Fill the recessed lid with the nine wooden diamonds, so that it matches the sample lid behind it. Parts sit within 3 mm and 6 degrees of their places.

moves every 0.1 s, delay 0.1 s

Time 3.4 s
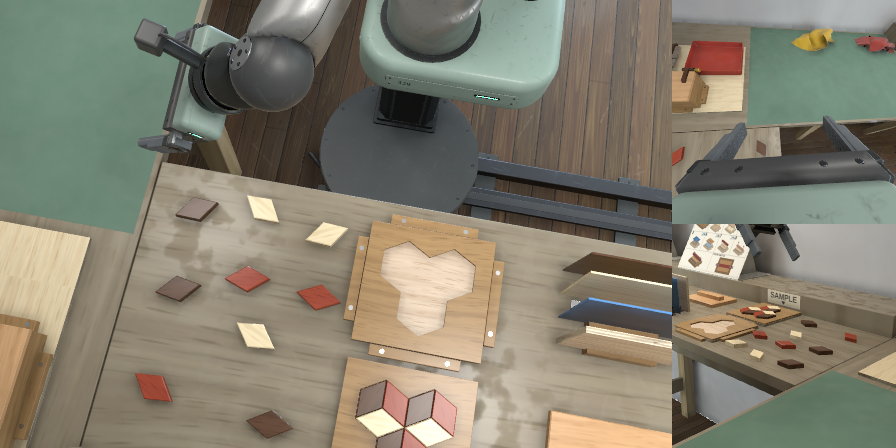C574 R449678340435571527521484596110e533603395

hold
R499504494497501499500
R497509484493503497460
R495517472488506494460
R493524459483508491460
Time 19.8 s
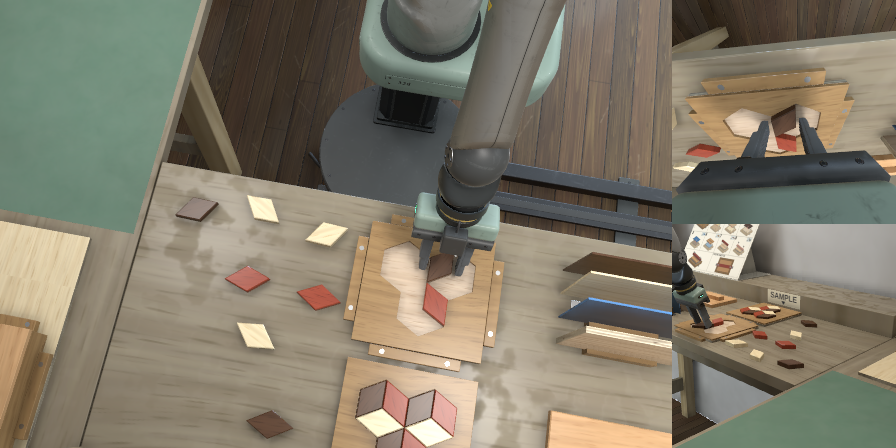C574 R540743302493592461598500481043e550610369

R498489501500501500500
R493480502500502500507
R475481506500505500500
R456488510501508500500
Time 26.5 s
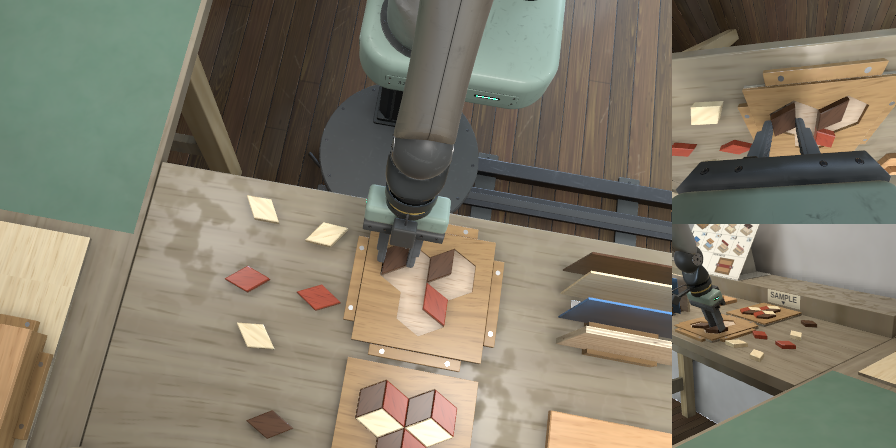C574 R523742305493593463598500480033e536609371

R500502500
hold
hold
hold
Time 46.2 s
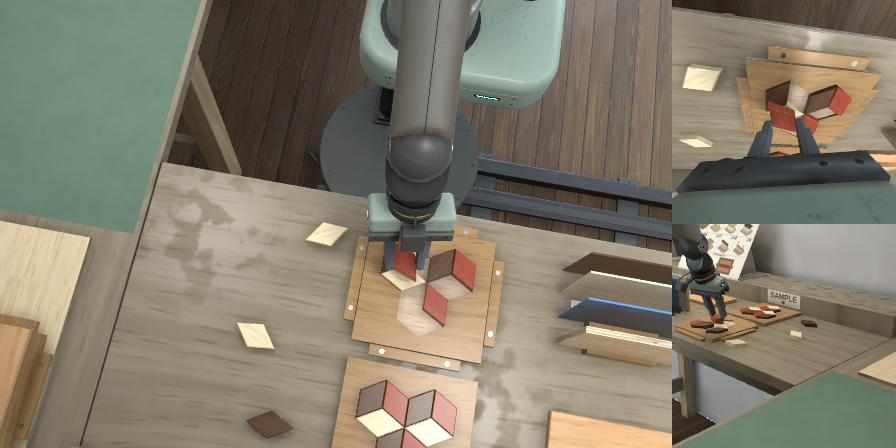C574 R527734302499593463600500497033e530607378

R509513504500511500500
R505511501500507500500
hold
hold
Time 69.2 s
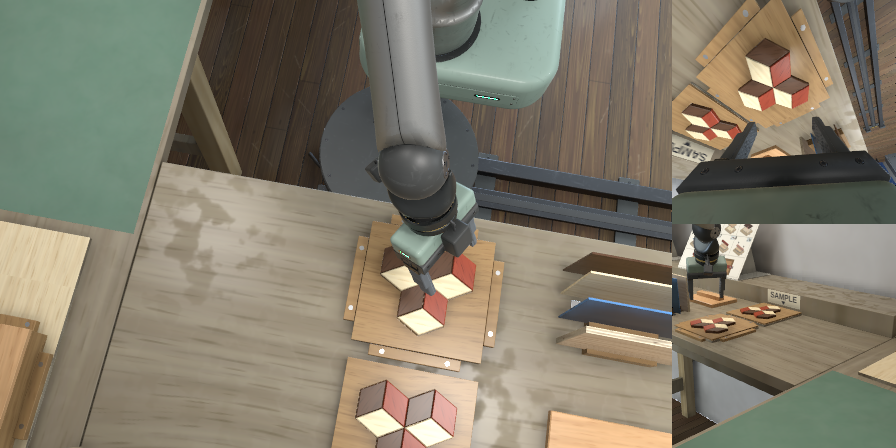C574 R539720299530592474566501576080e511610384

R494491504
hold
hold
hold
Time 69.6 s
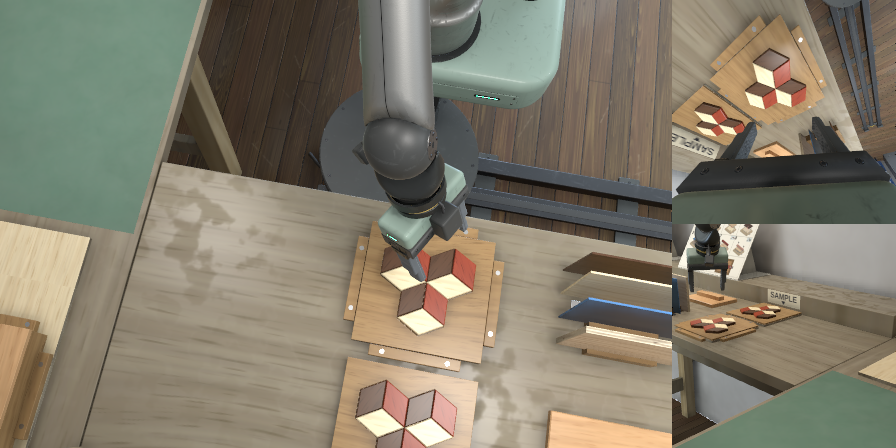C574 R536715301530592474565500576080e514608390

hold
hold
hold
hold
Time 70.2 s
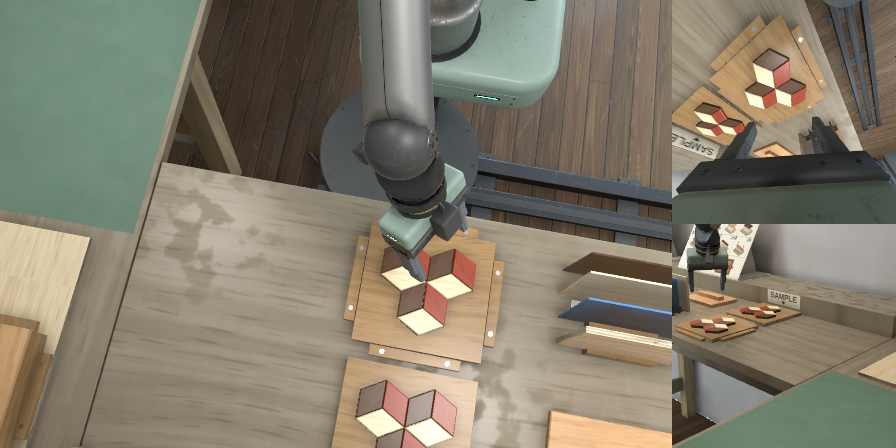C574 R536715301530592474565500576080e514608390

done
